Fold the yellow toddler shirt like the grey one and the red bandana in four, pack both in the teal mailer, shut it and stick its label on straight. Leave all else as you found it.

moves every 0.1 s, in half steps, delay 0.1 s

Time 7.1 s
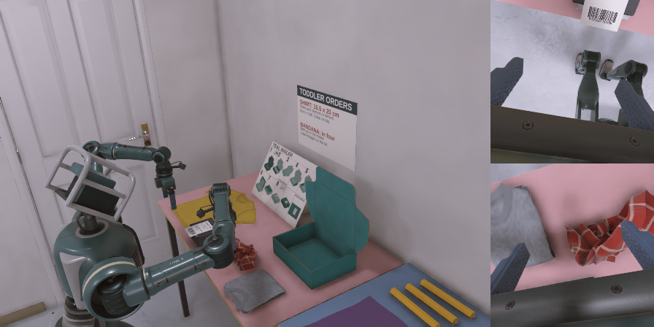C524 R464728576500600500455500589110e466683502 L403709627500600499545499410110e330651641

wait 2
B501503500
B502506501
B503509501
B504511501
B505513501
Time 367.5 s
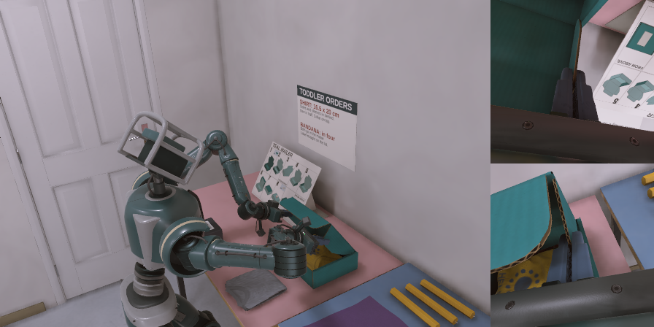C524 R556721557584539539540506408003e517669467 L530720607579539547448505585003e461647631

hold
R500502500
hold
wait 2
R497506499501502497500 L497506499501500496500
R495512498504502494500e503524501 L495512498504500492500
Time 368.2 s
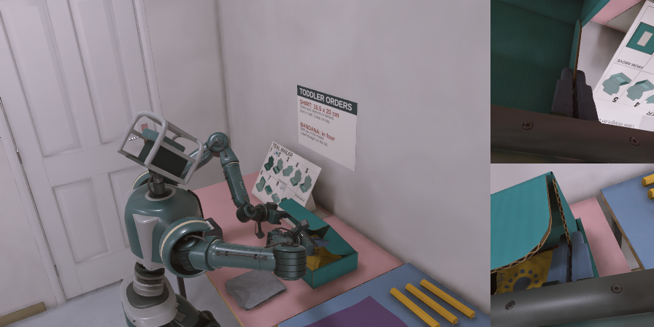C524 R556722556584536539540506409003e517670467 L529721607580537547448505585003e462648630

R494514496504502492500e502534499 L493514498506500492500
R494516496503502490500e501530497 L492516496505500490500e514528497
R494518496505502490500 L492518496505500490500e514538504
R494518496505502490500 L492518496505500490500e515540499
R496518495504502488500 L492518496505500490500
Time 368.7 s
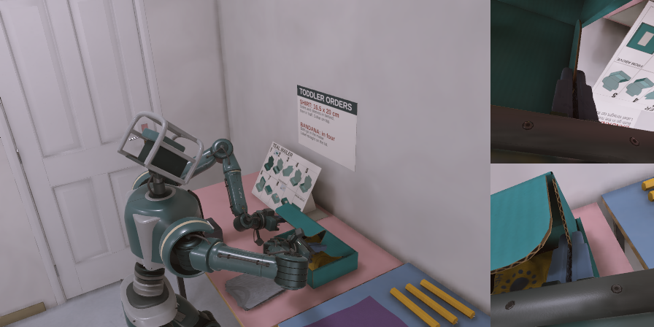C524 R554726555588525541540507409003e518678467 L527725606584525548449506586003e466656629

R494518496504502488500 L492520496506498487500
R494520496504502488500 L492520496506498487500
R494518496505502490500e499536503 L493520498506500487500
R497518497505502490500e498536501 L495520498505500490500
R497518497505502490500e499532503 L495518498505500490500e509540495
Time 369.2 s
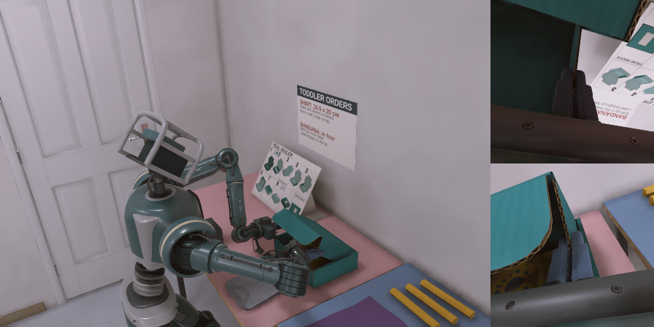C524 R552731554590512542541508409003e518687468 L525730605586512550449506586003e470665624

R497518497505502490500 L495518498505500490500e506542504
R497516499505502490500 L495518498505500490500e505542502
R497514499503502490500 L495516498503498490500e503538503
R497512499502502493500 L495514498502500493500e501532504
R499508498501502496500 L497508499501500496500
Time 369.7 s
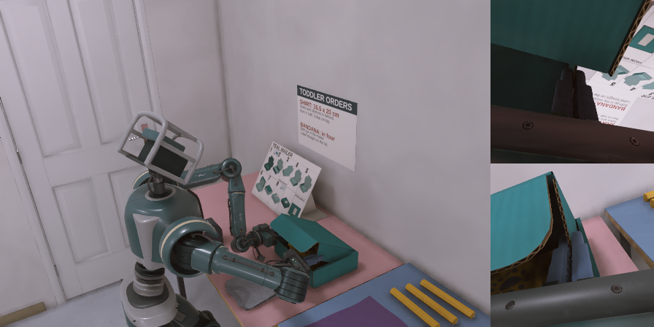C524 R551735554591501542542508410003e518693470 L524735604587501550450507586003e471675625

hold
hold
L498502501500500500520
hold
hold
hold
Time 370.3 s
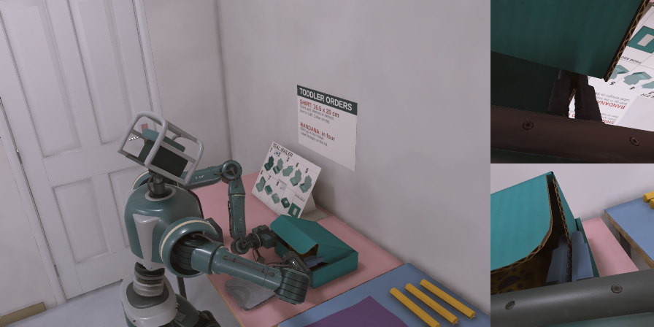C524 R551735554591501542542508410003e518693470 L524735604587500550450507586013e471676625

hold
R500502500
hold
L491500499499500503500
L482498498498502505500
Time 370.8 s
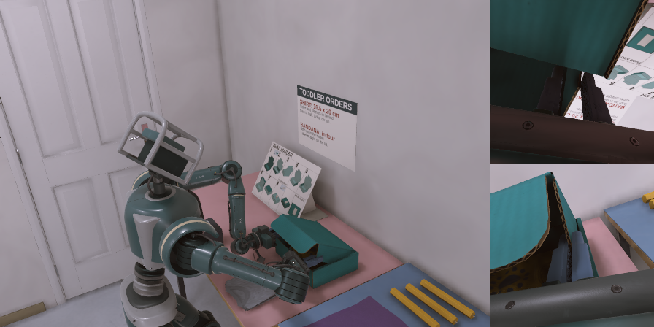C524 R551735554591501542542508409003e518693470 L524735604587501550450508586023e471676625

L478496499498502505500
L478496499498502505500
L478496499498502505500
L478496499498502505500
L479494501496502508500
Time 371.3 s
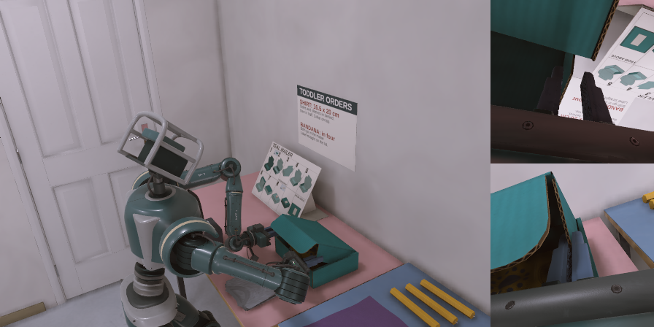C524 R551735554591500542542508409003e518693470 L518734604587506548451507587023e470673628

L480494503496502508503
L482492504492500507500
L485490505488498508500
L484484508485498512500
L482480510481498513500
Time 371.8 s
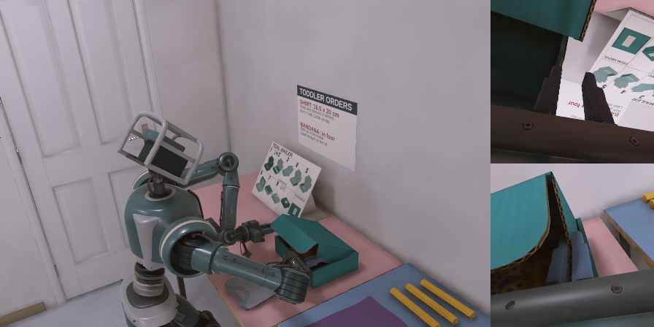C524 R551735554591500542542508409003e518693470 L513732605587517547451510587026e467668634

L485478512481498511500
L485476512481498511503
L487474511481496513500
L490474508481496513500
L491478505479496512500
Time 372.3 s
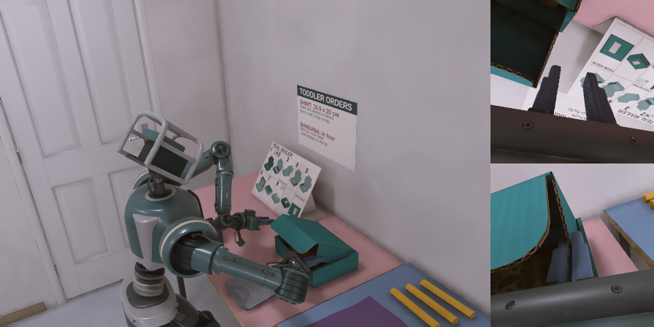C524 R551735554591500542542508409003e518693470 L509726608583534545448518583029e460661643

L494480502477494508504e471478527
L497480497474488505500
L497480492471484502500
L501480491470482500500
L502482489470480500504
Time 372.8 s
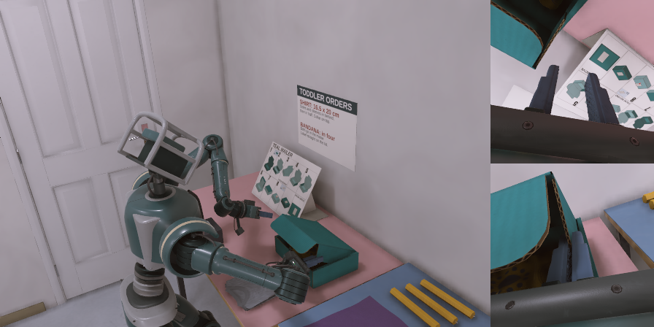C524 R551735554591500542542508409003e518693470 L507719607576550542438535570033e453657651

L504482486470480500500
L505482485470480500500
L507484483470480500500
L508486480472482499504
L507488478472482499500
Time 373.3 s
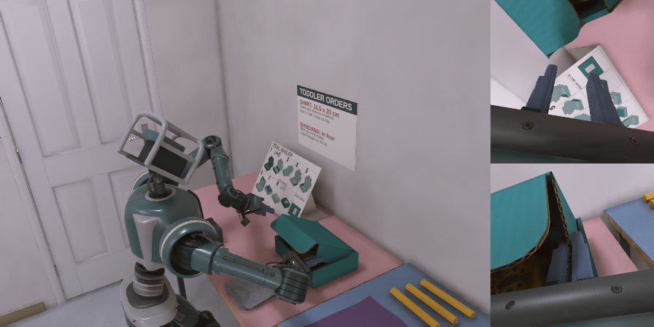C524 R551735554591500542542508409003e518693470 L508715603568562539427551545040e453659652

L508490480470480500500
L510492480470480500500
L511496477472482499503
L512500474476482498500
L516500473478480499500
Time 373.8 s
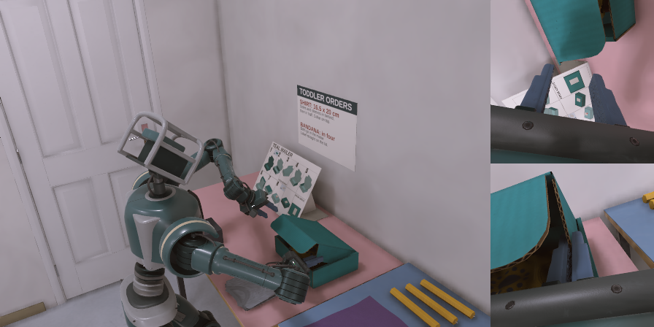C524 R551735554591500542542508409003e518693470 L511712597561572533421560515044e455663650

L520502467480480498500
L525504462482480498500
L526504461482480498500
L526504461482480498503
L526506465484482497500
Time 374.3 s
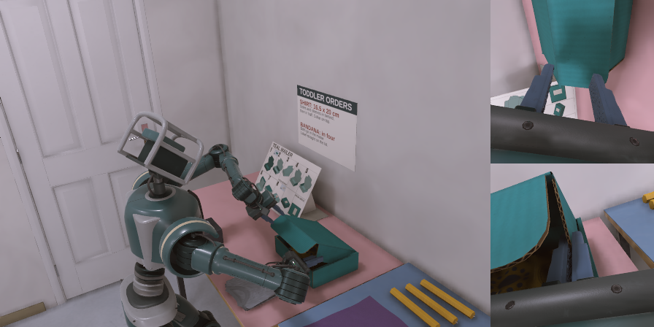C524 R551735554591500542542507409003e518693470 L517713587556577531422561488044e462667641

L525508470484482497500e519510470
L523506475484482497500e514508478
L517506481484484497500e509508484
L512508492487486498500
L510508499491490499500
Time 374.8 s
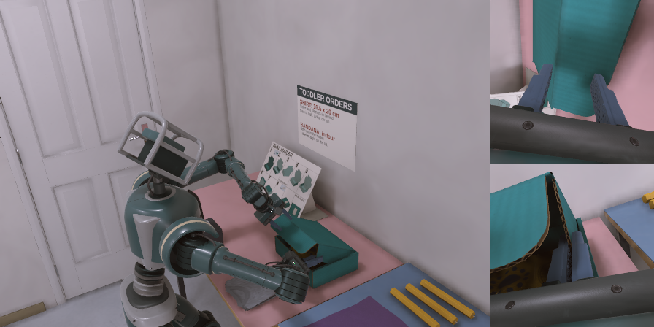C524 R551735554591500542542507409003e518693470 L523715581553580528427560467047e466670636

L507512502496496499500
L505514502
L506514504
L505514502500500500500
L504510501
